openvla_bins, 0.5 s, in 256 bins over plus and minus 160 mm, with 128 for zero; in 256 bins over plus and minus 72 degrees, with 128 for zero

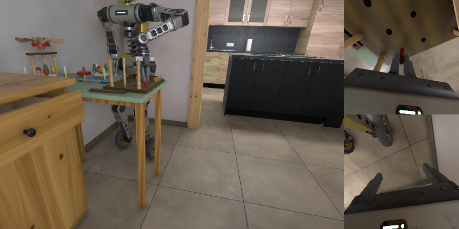R -525 -157 1928, 4 92 40, -91 -13 39, 110. L -146 -195 1032, 7 98 19, 84 -16 51, 12. Base. Camera 1032, 4 -93 -36

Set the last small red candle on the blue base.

128 128 128 128 128 128 255 123 100 124 128 126 127 0 128 128 128
